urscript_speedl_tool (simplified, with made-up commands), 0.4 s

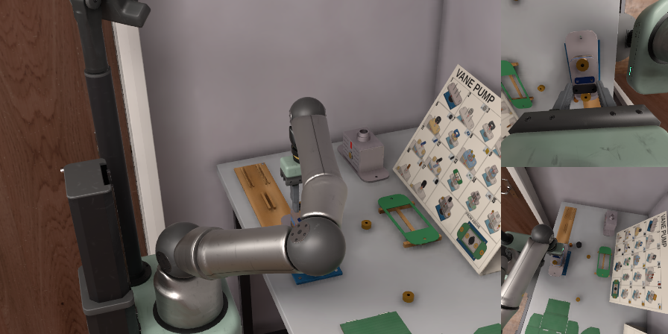R 82 974 1362, 0 100 0, -96 0 -26, 45. Base. Camera 1993, -3 54 84, 100 5 0

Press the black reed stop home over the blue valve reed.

speedl(in_tool([0.004, 0.001, 0.032, 0.00, 0.02, -0.02]), a=5)
rq_move(173)
set_base([0.000, 0.000, 0.000])
